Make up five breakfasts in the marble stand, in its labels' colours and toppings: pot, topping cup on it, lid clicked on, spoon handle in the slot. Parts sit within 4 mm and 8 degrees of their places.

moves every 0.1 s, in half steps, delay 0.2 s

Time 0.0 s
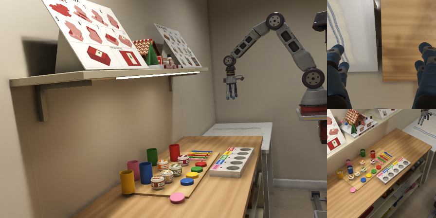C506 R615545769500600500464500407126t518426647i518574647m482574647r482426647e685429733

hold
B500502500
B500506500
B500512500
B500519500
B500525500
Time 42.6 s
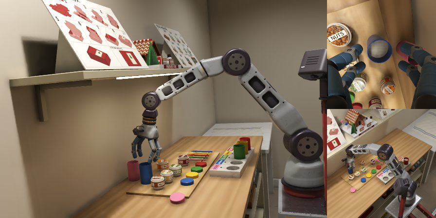C506 R470585563478598504421480558064t518460647i518541647m482541647r482460646e573492551

hold
R500514500499500502500t500504500i500497500m500496500r500503500
R500530500t500505500i500495500m500495500r500505500
R500542500t500505500m500495500
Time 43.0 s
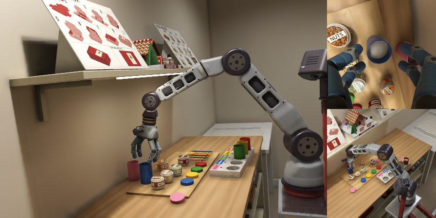C506 R470586563478597503421480558064t518460647i518540647m482540647r482460646e573492551

R500544500t500505500i500495500m500495500r500505500
R500540500t500505500i500495500m500495500r500505500
R500532500t500505500i500495500m500495500r500505500
R500518500t500505500i500495500m500495500r500505500
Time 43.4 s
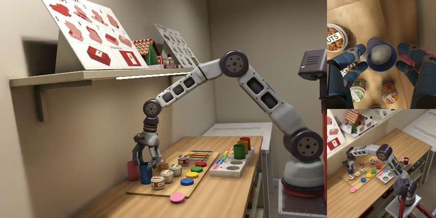C506 R470594563477597503422480559051t518467647i518535647m482534647r482466646e570494551

R500506500t500505500i500495500m500495500r500505500
Rt500505500i500494500m500495500r500505500
Rt500501499i500496499m500497499r500502499
Rt500504498i500491497m500492498r500507498
Rt500507498i500488497m500489497r500510498
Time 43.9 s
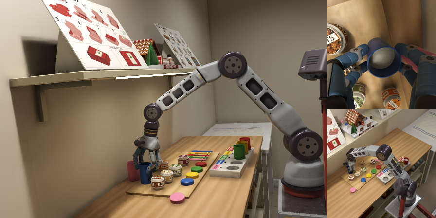C506 R470597563477597503422480559043t518472647i518531647m482530647r482471647e569494551

Ri500490498m500490498r500510498
Rm500492498
R502488501
R507468502m500491498
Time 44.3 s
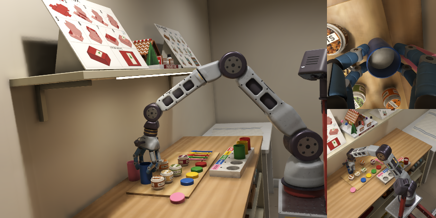C506 R470597563477597503422480559040t518472646i518529646m482528646r482471646e569494551

R518446505500498500500
R536432510500494500500
R555434515500490500500
R568450517500488500500
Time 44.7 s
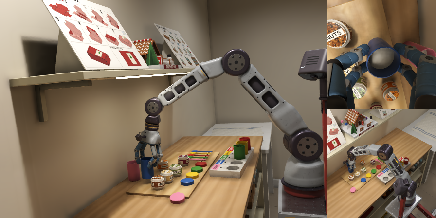C506 R476585565477597502420479556040t518472646i518529646m482528646r482471646e576490551

R580472522500484500500
R593486524499482498500
R601496528499480498500
R602500527499480498500
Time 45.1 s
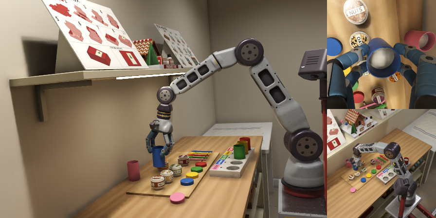C506 R491580569477597500415480548040t518472646i518529646m482528646r482471646e591482552

R604500527499480498500
R604502527499480498500
R602504527500480500500
R602508527502478499500
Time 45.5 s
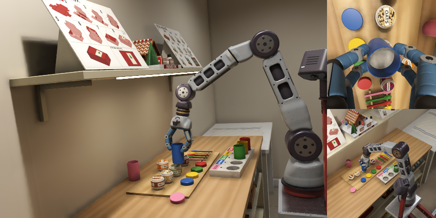C506 R513580575477597496408480535040t518472646i518529646m482528646r482471646e607476552

R604510527501478498500
R602510527499480498500
R602510527499480498500
R602510525499480498500
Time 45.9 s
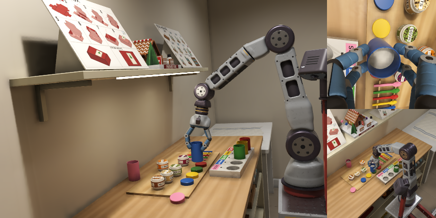C506 R537583581478597493404480518040t518472646i518529646m482528646r482471646e622473549

R602512525501480498500
R602512527501480498500
R602512527499480498500
R600514526499480498500
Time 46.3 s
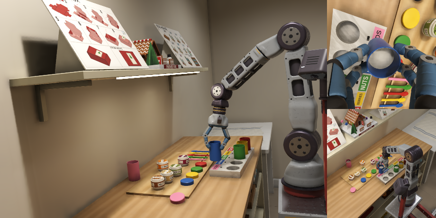C506 R557585586480597490402480506040t518472646i518529646m482528646r482471646e633472544

R586516522501484498500
R562518517501488498500
R535514510
R514508504
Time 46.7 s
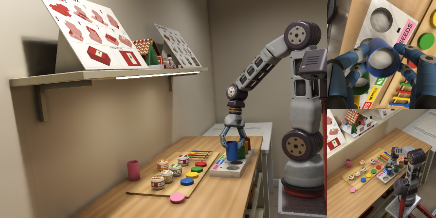C506 R574588591481598488402481494040t518472646i518529646m482528646r482471646e637472540

hold
hold
R500498500
R501506502
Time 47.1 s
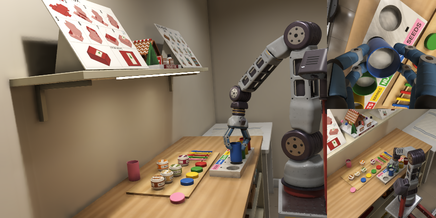C506 R576589591482598488402481493040t518472646i518529646m482528646r482471646e636472540

R501520502
R500532500502498499500
R500532500
R500526500
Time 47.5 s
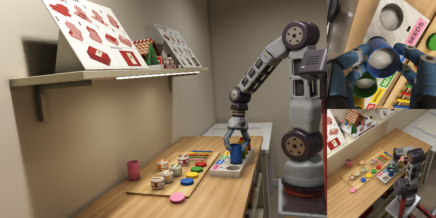C506 R576593592482598488402482493040t518472646i518529646m482528646r482471646e634472542

R500518500
R499510498
R500504500
hold
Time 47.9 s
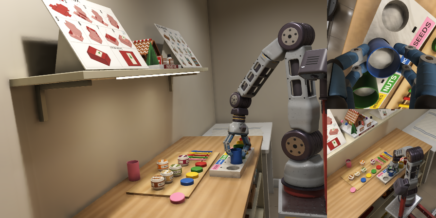C506 R576597591483598489402482492040t518472646i518529646m482528646r482471646e632472545

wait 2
Rt500503499i500496499m500496499r500505499
R500500500t500501500i500499500m500499500r500501500
Rt500499500i500501500m500501500r500499500
Rt500499500
Rt500499500i500501500m500501500r500499500
Rt500498500r500499500
Rt500494500i500505500m500505500r500495500
Rt500491500i500509500m500510500r500491500
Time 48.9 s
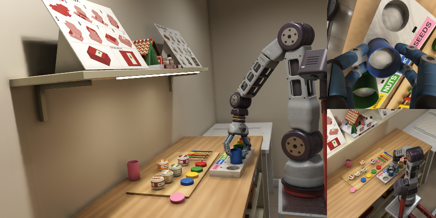C506 R576597592483598489402482492045t518471646i518532647m482531646r482470646e632472545

Rt500491500i500510500m500510500r500491500
Ri500506500m500506500
Ri500502500
R500490500
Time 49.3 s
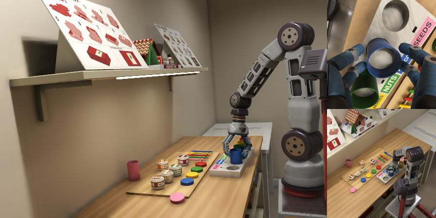C506 R576597592483598489402482492063t518461646i518540647m482540646r482461646e632472545

R500476500
R498458501
R496440499
R487438498500502500500
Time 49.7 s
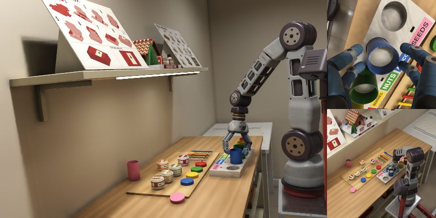C506 R576593592483598489402482492064t518460646i518541647m482540646r482460646e635472542

R472452498500504500500
R451472498501506502500
R424486496501508504500
R404496494503510503500
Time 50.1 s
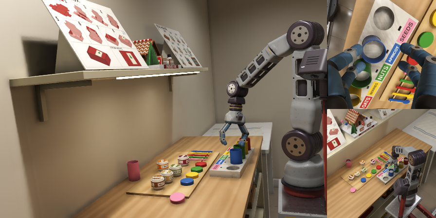C506 R570582591482598490402481495064t518460646i518540647m482540646r482460646e638473539

R394500495503510503500
R391500493504512505500
R391502493504512505500
R393502493504512505500
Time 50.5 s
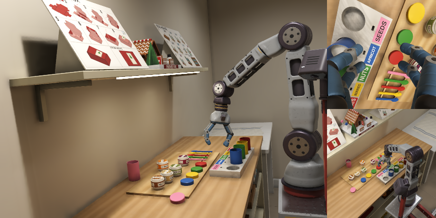C506 R549582590479598493402479502064t518460646i518540647m482540646r482460646e629473547

R391504493504512505500
R391502493504512505500
R391502493504512505500
R393500493502512506500
